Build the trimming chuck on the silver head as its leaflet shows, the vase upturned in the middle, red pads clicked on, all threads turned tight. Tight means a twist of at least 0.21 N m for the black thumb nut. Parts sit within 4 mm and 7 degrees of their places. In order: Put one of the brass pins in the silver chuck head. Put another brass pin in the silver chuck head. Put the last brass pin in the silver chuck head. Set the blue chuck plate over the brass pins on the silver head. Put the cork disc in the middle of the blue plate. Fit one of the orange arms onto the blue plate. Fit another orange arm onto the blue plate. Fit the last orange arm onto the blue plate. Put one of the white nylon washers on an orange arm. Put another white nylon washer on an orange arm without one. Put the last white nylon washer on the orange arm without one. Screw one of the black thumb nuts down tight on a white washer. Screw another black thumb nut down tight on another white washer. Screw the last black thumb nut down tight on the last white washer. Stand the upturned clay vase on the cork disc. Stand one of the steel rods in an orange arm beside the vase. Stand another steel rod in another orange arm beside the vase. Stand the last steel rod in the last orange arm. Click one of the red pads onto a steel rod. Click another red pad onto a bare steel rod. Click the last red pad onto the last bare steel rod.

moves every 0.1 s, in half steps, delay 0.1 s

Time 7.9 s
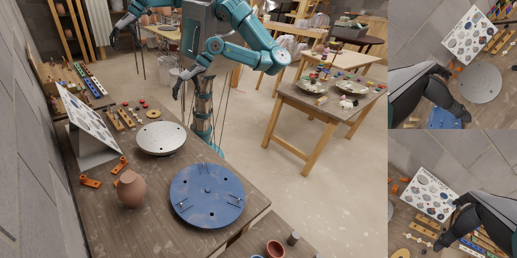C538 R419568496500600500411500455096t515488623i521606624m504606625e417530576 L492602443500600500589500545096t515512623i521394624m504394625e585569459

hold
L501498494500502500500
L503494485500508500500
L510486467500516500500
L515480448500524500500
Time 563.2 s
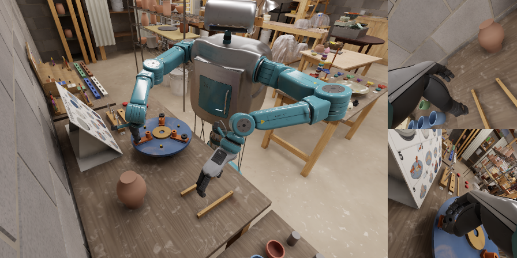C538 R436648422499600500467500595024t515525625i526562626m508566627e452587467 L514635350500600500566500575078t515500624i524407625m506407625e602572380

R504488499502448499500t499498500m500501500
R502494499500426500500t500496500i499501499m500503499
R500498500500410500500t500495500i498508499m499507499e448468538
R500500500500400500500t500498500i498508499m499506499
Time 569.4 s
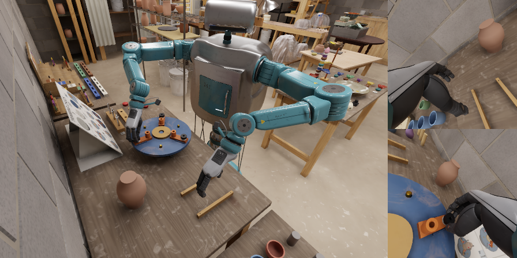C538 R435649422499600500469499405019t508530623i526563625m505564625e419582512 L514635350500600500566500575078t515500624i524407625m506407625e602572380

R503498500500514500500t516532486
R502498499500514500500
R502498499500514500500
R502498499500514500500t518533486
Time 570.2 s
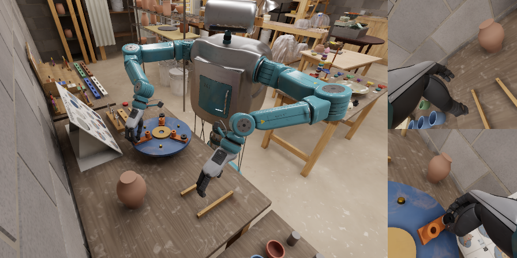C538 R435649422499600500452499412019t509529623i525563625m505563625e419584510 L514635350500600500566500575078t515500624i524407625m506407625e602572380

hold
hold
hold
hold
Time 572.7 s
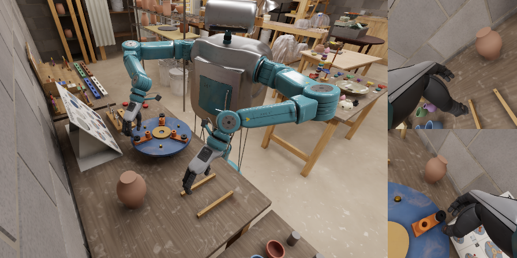C538 R431640429499600499454499411035t515522624i524572626m506572625e417580519 L498632352500600500566500575078t515500624i524407625m506407625e586571377

R439474581 L386486516500502500500e388486507
R437478585502498499500 L386484516498502501500
R437482588502498499500 L386486516498502501500
R436484586 L387488515498502501500
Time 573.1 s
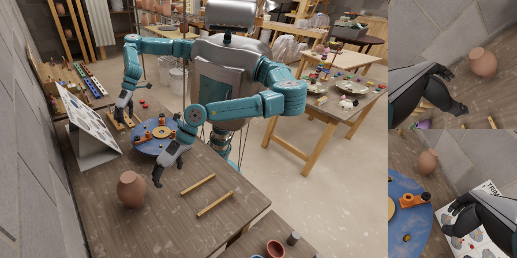C538 R417635446499600499456499410035t515522624i524572626m506572625e417577540 L474629356501600500567499574078t515500624i524407625m506407625e563570380

R434486588502498499500 L387488515498502501500
R434488588 L391490514498502501500
R434496588500498500500 L407496512500502503500
R436506586500498500500 L429502507498502501500
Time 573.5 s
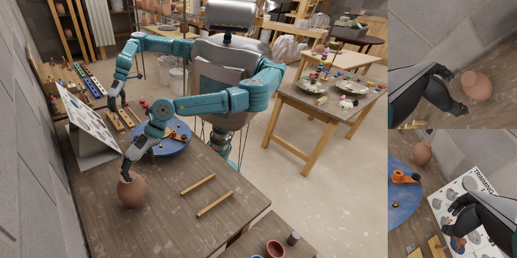C538 R404633465499600499457499410035t515522624i524572626m506572625e422578559 L451627359500600501569499573078t515500624i524407625m506407625e540573390

R436516586 L458506502498502501500
R436522586502498499500 L481506502
R436524586 L494506499
R436524586500498500500 L496504498
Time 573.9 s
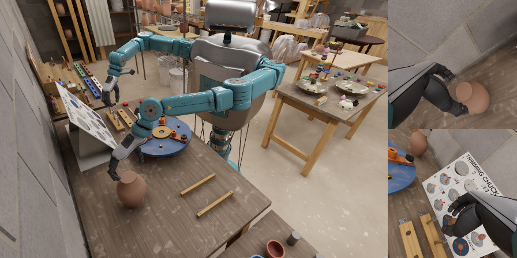C538 R390637483500600500458500409035t515522624i524572626m506572625e428580571 L446628360500600500569500572078t515500624i524407625m506407625e534576395

R436524583501498502500 L497504500
R438524579501498502500
R449526568
R462526552500498500500
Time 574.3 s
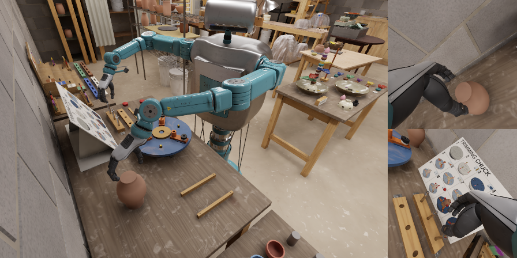C538 R378642500500600500459500409035t515522624i524572626m506572625e431581576 L445629360500600500569500572078t515500624i524407625m506407625e533576395

R478520530
R490512513
R498508504
R498506504
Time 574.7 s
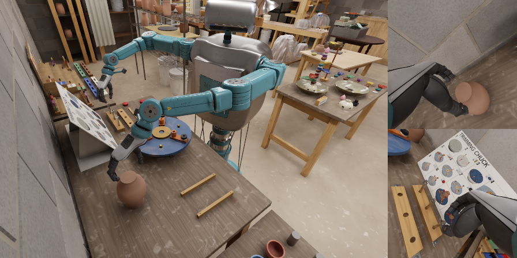C538 R375646504500600500460500408035t515522624i524572626m506572625e431581576 L445629360500600500569500572078t515500624i524407625m506407625e533576395

hold
hold
hold
L498506497t500495500i500506500m500505500
L493514495
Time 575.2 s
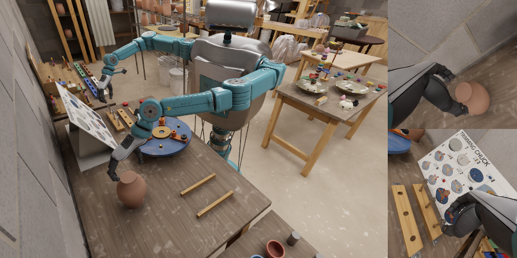C538 R374646504500600500460500408035t515522624i524572626m506572625e431581576 L445629359500600500569500572078t515500624i524407625m506407625e533576395

L492526493i500506500m500505500
L492536493t500496500i500506500m500505500
L495540497t500496500i500506500m500505500
L498536497t500496500i500506500m500505500
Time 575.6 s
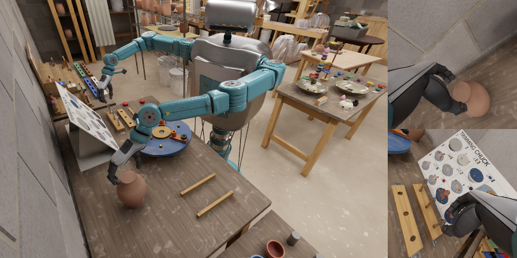C538 R374646504500600500460500408035t515522624i524572626m506572625e431581576 L444635358500600500569500572064t515494624i524415625m506414625e530581398

L500528497t500496500i500505500m500505500
L500518500t500496500i500505500m500505500
Lt500496500i500505500m500505500
Lt500501500i500505500m500505500
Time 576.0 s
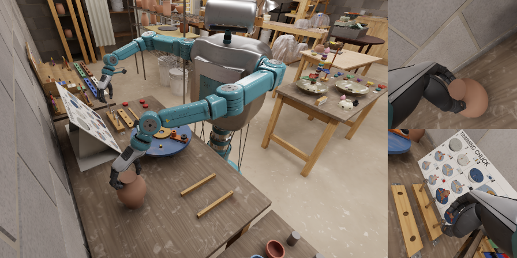C538 R374646504500600500460500408035t515522624i524572626m506572625e431581576 L444640358500600500569500572054t515490624i524422625m506420625e530584399

Li500499500m500505500
L500502500i500499500m500505500
Lm500505500
Lt500496500i500502500m500501500
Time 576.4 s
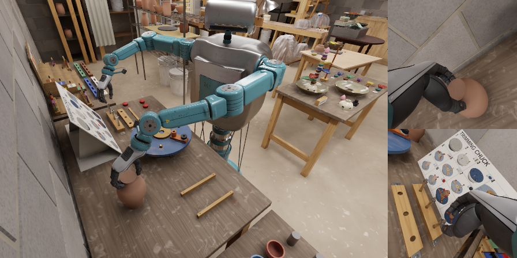C538 R374646504500600500460500408035t515522624i524572626m506572625e431581576 L444640358500600500569500572052t515491624i524422625m506425625e530584399

Lt500490500i500505500m500503499
Lt501484499i499508499m500506498
L500498500t501484499m500508498
L500490503t501483498i499509499m500510498
L500476510
L504454528
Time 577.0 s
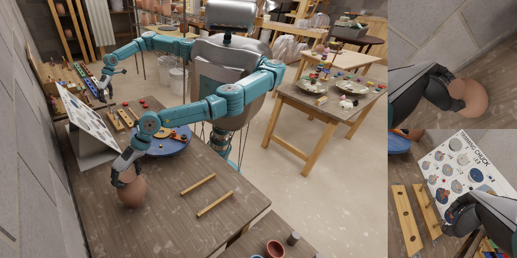C538 R374646504500600500460500408035t515522624i524572626m506572625e431581576 L444639359500600500569500572049t515489625i524424626m506426626e530582398

L509438547500502500500
L515430567500504500500e535442473
L517430583502506499500e532438480
L519432595502506499500e526444487
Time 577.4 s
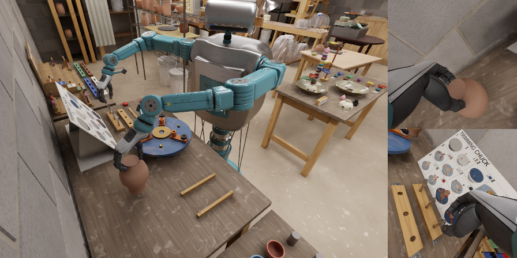C538 R374646504500600500460500408035t515522624i524572626m506572625e431581576 L446626372500600499571501570049t515489625i524424626m506426626e537572393

L519434599502506499500e519448495
L519434599502506499500e514450502
R500500500 L519438599502506499500e506452508
L519448602502508499500e503458510
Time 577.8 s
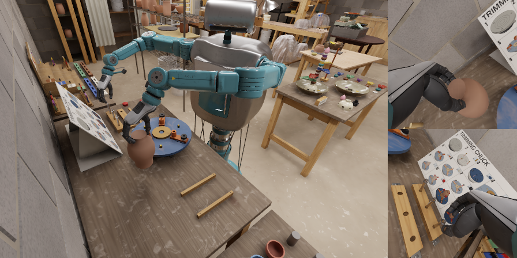C538 R374646504500600500460500408035t515522624i524572626m506572625e431581576 L450613392500600499574500567049t515489625i524424626m506426626e541561392

L520458606502508499500e498464514
L521466611502508499500e492466519
L521474614502506499500e484468525
L521480614502506499500e479472529
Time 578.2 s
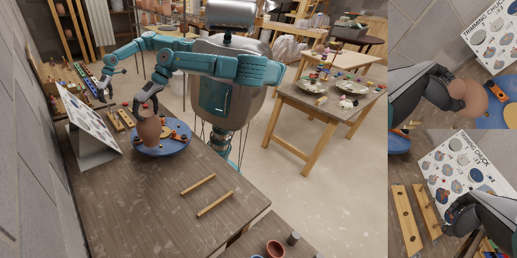C538 R374646504500600500460500408035t515522624i524572626m506572625e431581576 L455607415500600500577500563049t515489625i524424626m506426626e539554396

L521484611502506499500e476476531
L520494596502506499500e475484530
L516504579500506500500e477492526
L511520553e479502519
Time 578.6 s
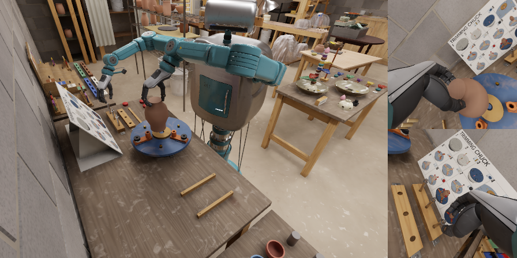C538 R374646504500600500460500408035t515522624i524572626m506572625e431581576 L459606436500600500580500560049t515489625i524424626m506426626e534550402

L505532529e485510510
L503526510
L502516503
L500508500
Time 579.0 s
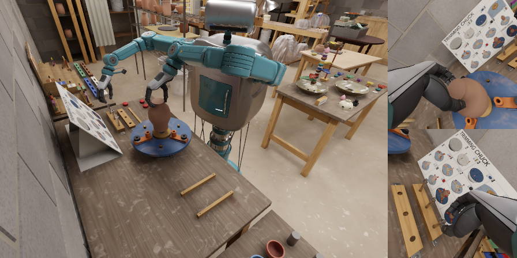C538 R374646504500600500460500408035t515522624i524572626m506572625e431581576 L460612440500600500580500560049t515489625i524424626m506426626e532552403

L500504500
L500502500
hold
hold
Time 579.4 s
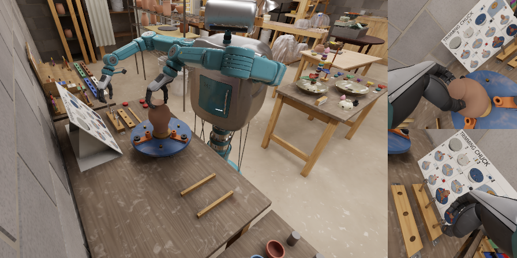C538 R374646504500600500460500408035t515522624i524572626m506572625e431581576 L460613440500600500580500560049t515489625i524424626m506426626e532553403

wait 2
L502498499
L502502496
L503504495
L503506495
L502504496
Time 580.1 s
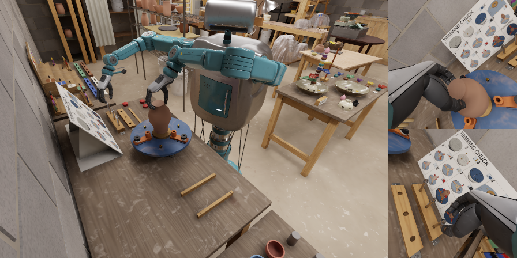C538 R374646504500600500460500408035t515522624i524572626m506572625e431581576 L460614439500600500580500560049t515489625i524424626m506426626e532554402

L502506496
L500506497
L502506499
L501506502
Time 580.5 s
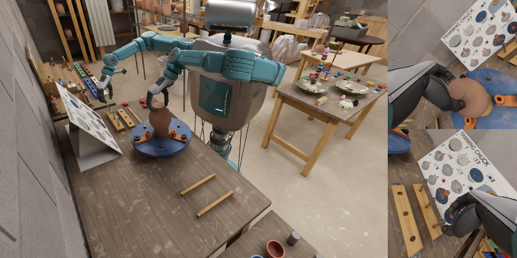C538 R374646504500600500460500408035t515522624i524572626m506572625e431581576 L460616438500600500580500560049t515489625i524424626m506426626e532555402

L501506502
L500506500
L500498500
L500496500
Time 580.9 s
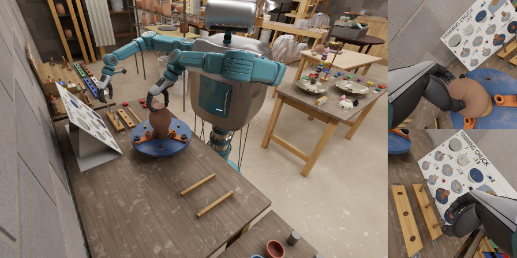C538 R374646504500600500460500408035t515522624i524572626m506572625e431581576 L460617438500600500580500560049t515489624i524424626m506426625e532555402

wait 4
L500500500t501484499i499507499m500507498
Lt500493499i500503499m500503499
Lt500501500i500499500m500499500
Li500499500
Lt500501500i500498500m500498500
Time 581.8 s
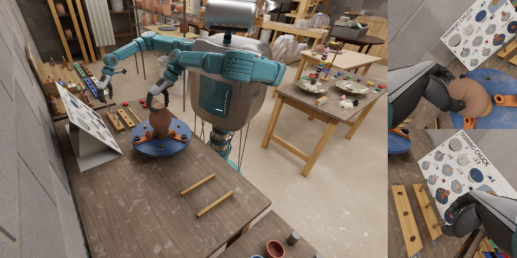C538 R374646504500600500460500408035t515522624i524572626m506572625e431581576 L460616438500600500580500560052t515491624i524423626m506426625e532555402

Lt500501500i500498500m500497500
Lt500503500i500496500m500496500
Lt500506500i500492500m500489500
Lm500491500
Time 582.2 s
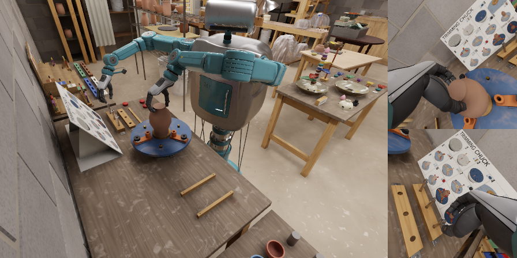C538 R374646504500600500460500408035t515522624i524572626m506572625e431581576 L460616438500600500580500560058t515494624i524420626m506422626e532555402

Lt500501500
Lt500497500
Lt500495500
hold
Lt500498500
hold
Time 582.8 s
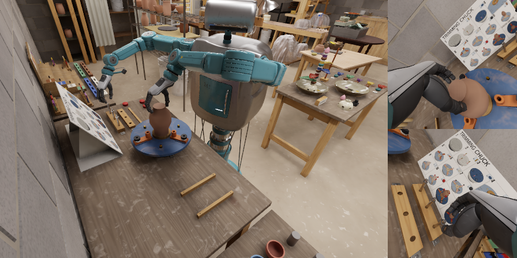C538 R374646504500600500460500408035t515522624i524572626m506572625e431581576 L460616438500600500580500560064t515493624i524414626m506414626e532555402

L500492500
L500482500
L500476500
L500476500
L500484500
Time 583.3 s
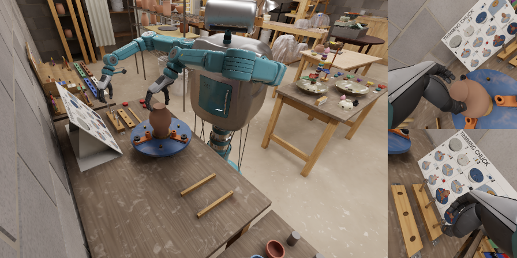C538 R374646504500600500460500408035t515522624i524572626m506572625e431581576 L460613438500600500580500560064t515493624i524414626m506414626e533553402

hold
hold
R500500500500504500500 L500490497
R499498498500510500500 L503480495500502500500
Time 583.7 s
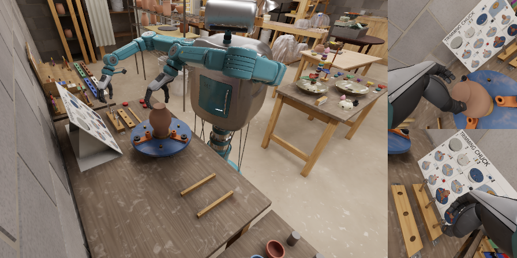C538 R374646504500600500460500409035t515522624i524572626m506572625e431581576 L461611438500600500580500560064t515493624i524414626m506414626e533553402

R500496497500520500500 L515478483
R500496497500528500500 L528484468500502500500
R499494496500534500500 L544498450500504500500
R498492494500538500500 L556514436500506500500e570506447
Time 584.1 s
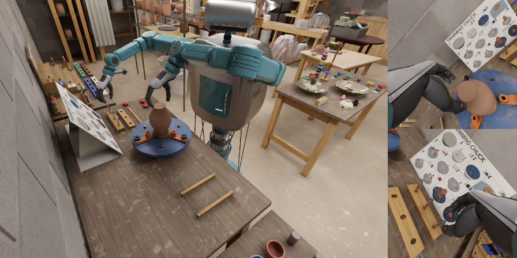C538 R374645504500600500445500416035t515522624i524572626m506572625e432581578 L465607433500600500581500558064t515493624i524414626m506414626e541552396

R499494493500540500500 L565528424500508500500e585512443
R501494494500540500500 L568534418500506500500
R499494496500540500500 L569538420502506499500
R499496496500538500500 L569538420500506497500
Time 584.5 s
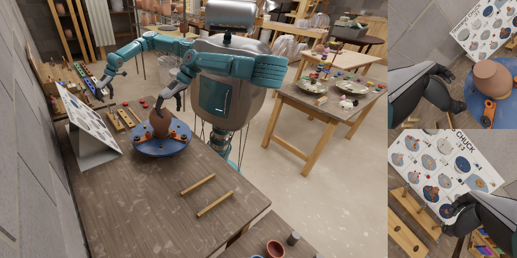C538 R374644503500600500424500435035t515522624i524572626m506572625e432581578 L478613417500600500584500554064t515493624i524414626m506414626e560557384

R499502496500534500500 L571538419499508498500
R499508496500526500500 L571538419500508500500e610530475
R500510497500516500500 L571538419500506500500
R500512500500508500500 L568536418500506500500
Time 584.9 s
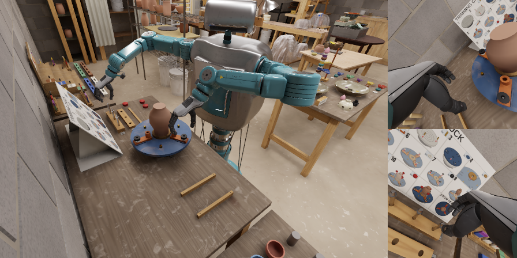C538 R374645502500600500412500453035t515522624i524572626m506572625e431581576 L493621400500600500587500550064t515493624i524414626m506414626e583564379

L568538421500506500500
L565538424500506500500
R500500500 L555536437500506500500
L541532452e547516511
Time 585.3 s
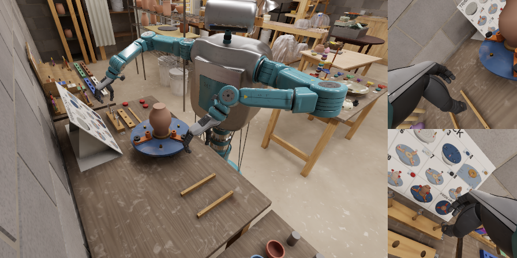C538 R374646502500600500411500455035t515522624i524572626m506572625e430581576 L507629384500600501589500545064t515493624i524414626m506414626e602572380

L525526470
L513518484
L505510493
hold
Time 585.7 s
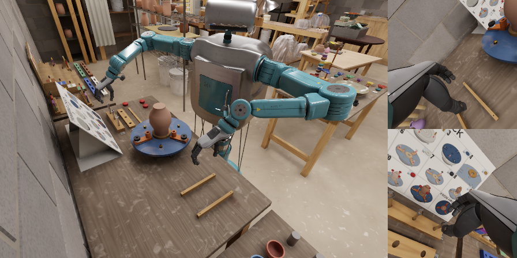C538 R374646502500600500411500455035t515522624i524572626m506572625e430581575 L512634378500600501590500544064t515493624i524414626m506414626e606573381

hold
hold
R500508503t500505500i500495500m500495500e502512503 Le500510497
R499516506
R499530508t500505500i500494500m500495500
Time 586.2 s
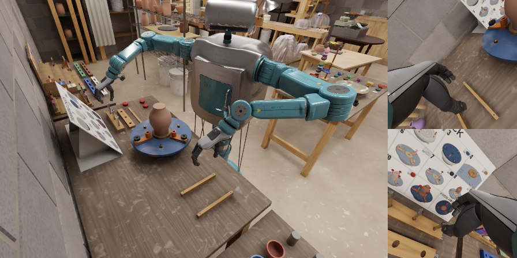C538 R374647502500600500411500455030t515524624i524570626m506570625e430583576 L512635378500600501590499545064t515493624i524414626m506414626e606575381

R500538510t500504500i500494500m500495500
R502546509t500504500i500494500m500495500
R501542504t500504500i500494500m500495500
R500532500t500504500i500494500m500495500
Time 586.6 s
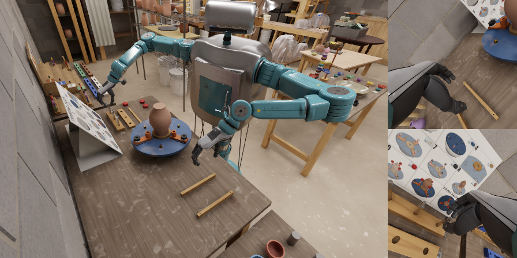C538 R374655504500600500411500455018t515529624i524562626m506563625e430583575 L512634378500600501590500545064t515493624i524414626m506414626e606574381

R500520500501502502500t500504500i500494500m500495500
R500510500t500504500i500494500m500495500
R500502500500500500500t500504500i500494500m500495500
Rt500505500i500494499m500495500
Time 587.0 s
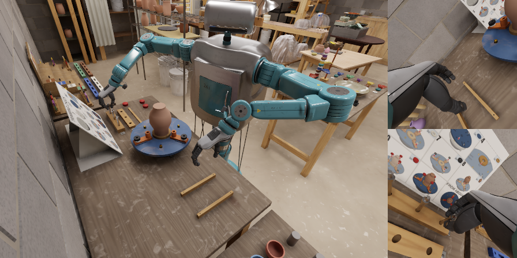C538 R374659504500600500410500456007t515534624i524555626m506557625e429584574 L512634378500600501590500545064t515493624i524414626m506414626e606574381

Rt500505500m500495500
Rt500501499i500498499m500499499
Rt500505498i499498499m500498498
Rt501509497i499496499m500496498
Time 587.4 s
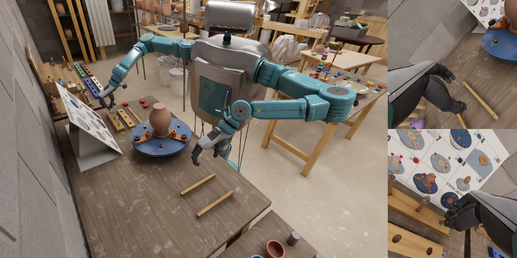C538 R374659504500600500410500456002t515536625i524551625m506555626e429584574 L512634378500600501590500544064t515493624i524414626m506414626e606574381

Rm500496498
Ri499496499 L502500499
R500494500t501509497i498495498m500495497 L509498493
R500484500 L522496483
